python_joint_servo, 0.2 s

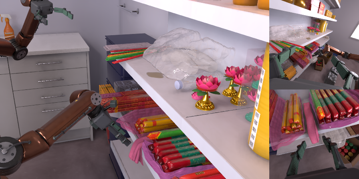R joints 36 42 -21 97 -150 73 32, 710 -248 817, 64 0 -77, 0 -100 0, 70. L joints 41 54 15 116 -81 76 -14, 514 176 1264, 50 -81 -30, -86 -50 -7, 138. Torso joints 360. Camera 412 -1279 1491, 29 87 -39, 95 -31 1
right.servo_j([0.621, 0.725, -0.375, 1.685, -2.610, 1.276, 0.558])
right.gripper.move(0.070)
left.servo_j([0.714, 0.946, 0.257, 2.022, -1.421, 1.326, -0.246])
left.gripper.move(0.138)
torso.move(0.360)

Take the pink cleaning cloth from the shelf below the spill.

right.servo_j([0.621, 0.725, -0.375, 1.684, -2.611, 1.278, 0.560])
